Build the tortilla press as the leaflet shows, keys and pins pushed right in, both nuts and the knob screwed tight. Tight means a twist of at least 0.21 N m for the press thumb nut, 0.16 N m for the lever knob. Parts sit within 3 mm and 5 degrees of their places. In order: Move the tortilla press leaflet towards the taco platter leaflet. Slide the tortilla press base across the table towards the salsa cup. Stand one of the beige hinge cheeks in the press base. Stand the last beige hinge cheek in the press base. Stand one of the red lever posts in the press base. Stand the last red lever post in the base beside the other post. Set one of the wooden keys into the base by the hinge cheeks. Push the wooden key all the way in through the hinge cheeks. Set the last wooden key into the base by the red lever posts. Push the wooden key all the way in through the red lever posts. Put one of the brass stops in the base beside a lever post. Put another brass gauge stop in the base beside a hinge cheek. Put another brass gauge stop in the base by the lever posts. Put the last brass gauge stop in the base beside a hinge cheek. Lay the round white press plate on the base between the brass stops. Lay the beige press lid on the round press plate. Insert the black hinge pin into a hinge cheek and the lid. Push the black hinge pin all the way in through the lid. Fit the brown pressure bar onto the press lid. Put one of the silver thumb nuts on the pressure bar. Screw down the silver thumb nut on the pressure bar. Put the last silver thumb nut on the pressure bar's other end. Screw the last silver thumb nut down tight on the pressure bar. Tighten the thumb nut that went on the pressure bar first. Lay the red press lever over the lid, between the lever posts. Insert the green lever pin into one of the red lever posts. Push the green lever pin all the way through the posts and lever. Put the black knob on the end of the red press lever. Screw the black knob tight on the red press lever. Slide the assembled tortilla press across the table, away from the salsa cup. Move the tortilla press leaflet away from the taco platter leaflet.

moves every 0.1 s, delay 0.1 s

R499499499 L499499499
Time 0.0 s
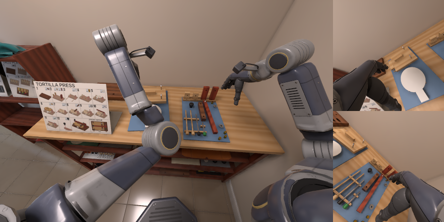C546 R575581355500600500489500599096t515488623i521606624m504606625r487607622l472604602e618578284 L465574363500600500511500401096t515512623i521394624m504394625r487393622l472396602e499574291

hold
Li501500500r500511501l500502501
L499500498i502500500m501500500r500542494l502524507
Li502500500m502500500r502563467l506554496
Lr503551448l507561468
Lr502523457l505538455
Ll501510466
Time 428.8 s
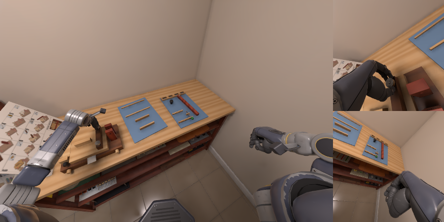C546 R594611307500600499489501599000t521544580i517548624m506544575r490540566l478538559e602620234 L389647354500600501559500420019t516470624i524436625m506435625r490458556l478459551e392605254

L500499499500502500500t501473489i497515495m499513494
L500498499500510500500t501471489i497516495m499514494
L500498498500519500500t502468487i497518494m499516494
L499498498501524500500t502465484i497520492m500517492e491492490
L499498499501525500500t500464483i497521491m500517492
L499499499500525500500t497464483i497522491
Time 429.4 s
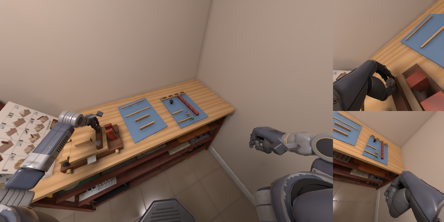C546 R594611307500600499489501599000t521544580i517548624m506544575r490540566l478538559e602620234 L389647353500600500539500408017t520469624i523436626m506438625r490457556l478459551e390603251

L499498499500524500500t494464483m500514493
L500498499501515500500
Lt491464482m500512494
hold
Lt493465483m499510495
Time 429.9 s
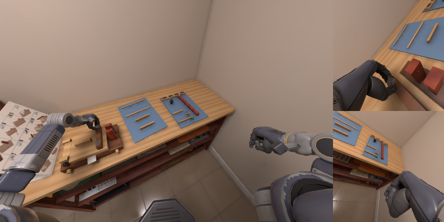C546 R594611307500600499489501599000t521544580i517548624m506544575r490540566l478538559e602620234 L389647353500600501509501400016t520469624i522435626m507440624r490457556l478459551e388601249

L502498500500499500500t493468486i499519493m499509496
L502498499500487500500t492475490i499516495m499505498r499499499
L502498499500477500500t495483495i499511497m500503499
L502498500500483500500t500494499i499504499m500502499r500501500
L501499500500495501500t505501500i499499500m500501499r501501500e499497503
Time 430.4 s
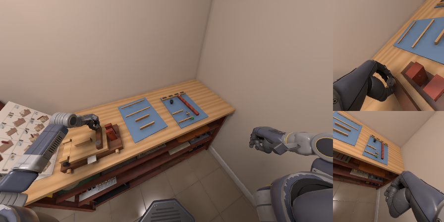C546 R594611307500600499489501599000t521544580i517548624m506544575r490540566l478538559e602620234 L389647354501600501530501405018t513470624i523436626m506438625r490457556l478459551e390603250

L501499499500500500500t505502500i499497500m500500499
L501499499500496500500t504502499i499496500m500498499
L502499499500482500500t503503500i499495500m500497500
L502499499500470500500t500505500i500497500m500493500r500502503l500501504
L502499499500478500500i501499500r499502506l500501503
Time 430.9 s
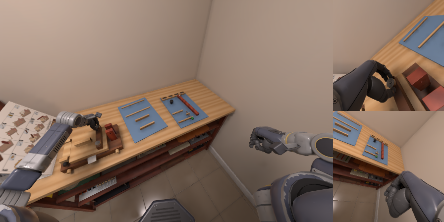C546 R594611307500600499489501599000t521544580i517548624m506544575r490540566l478538559e602620234 L389647354500600501548501412027t518475624i522430626m506435625r491458556l478459551e391604253

Lt497495500i502506500m500502501r499501510l501502508
Lt498494500m500503501
L499500498500501500500m500504500r500500504
Lt500496499i500503499l500500501
L500499499500499500500t501488497i499507498m500506498r500500498l500500498
